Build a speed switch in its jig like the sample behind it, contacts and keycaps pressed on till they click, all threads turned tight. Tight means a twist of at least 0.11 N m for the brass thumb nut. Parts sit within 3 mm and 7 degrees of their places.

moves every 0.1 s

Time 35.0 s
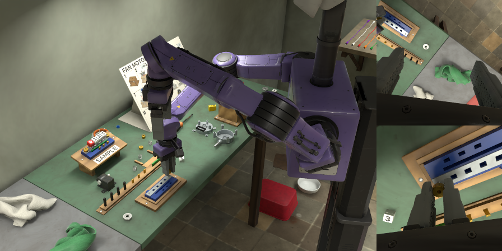C533 R477757573500600500424500435017e531682634 L478667512500600500484500401094e541624458

hold
R499502501
R500505500
R500506500
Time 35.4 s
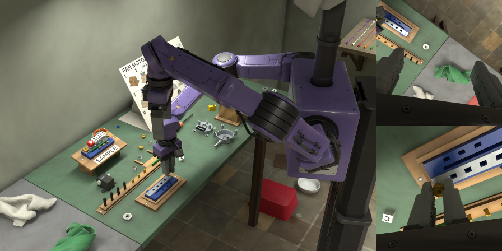C533 R477757573500600500424500435017e531682634 L478667512500600500484500401094e541624458

R500506500
R500504500
hold
hold
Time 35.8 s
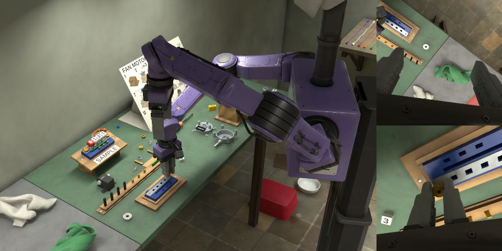C533 R477759573500600500424500435017e531683634 L479667512500600500484500401094e541624458

hold
hold
R500502500
R500504500
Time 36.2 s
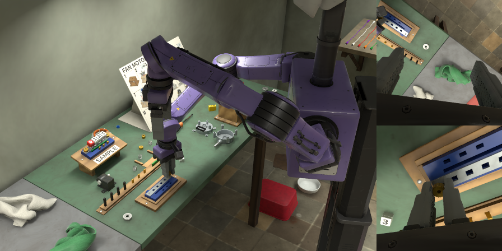C533 R477759573500600500424500435017e531683634 L478667512500600500484500401094e541624458

hold
hold
hold
R500500500500524500500
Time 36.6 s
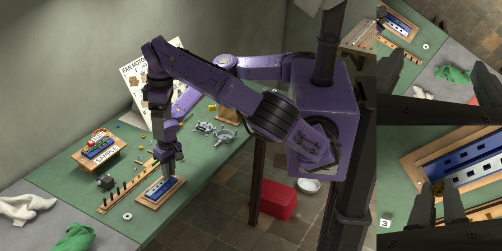C533 R477760573500600500424500435017e531683634 L478667512500600500484500401094e541624458

R500500500500548500500
R500500500500567500500e502513501
R500500500500572500500
R500500500500573500500
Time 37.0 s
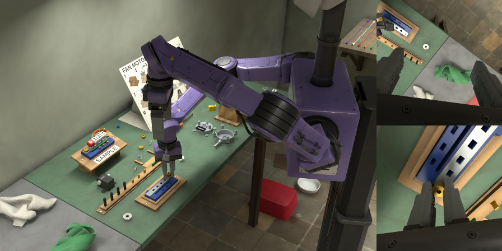C533 R477760573500600500402500483017e532686634 L478667512500600500484500401094e541624458

R499500500500573500500
R499500500500573500500
R499500500500573501500
R499500500500573501500e504515501
